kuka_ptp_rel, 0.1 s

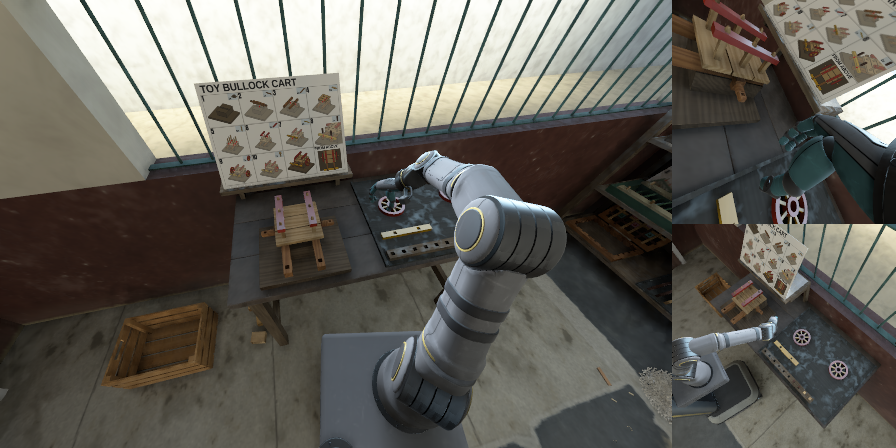R joints 30 22 21 96 32 46 -75, 537 -6 935, 0 0 -100, 72 70 1, 49, tips 12 9 104, 17 70 105, 4 70 105. Torso joints 479. Base. Camera 17 156 1448, 65 -2 -76, -3 -100 0

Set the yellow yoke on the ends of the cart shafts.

PTP_REL {A1 0.89, A2 0.75, A3 -0.80, A4 1.04, A5 0.96, A6 -2.74, A7 0.36}
GRIP(48.9)
